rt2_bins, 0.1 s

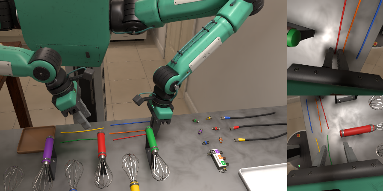R 456 115 125, -6 40 -91, 99 16 0, 44. L 382 328 14, 5 -16 -99, -96 -27 -1, 13. Camera 1064 266 643, -82 3 -57, 1 100 3

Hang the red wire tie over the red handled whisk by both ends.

0 128 128 128 128 128 128 152 128 128 128 128 128 128 253
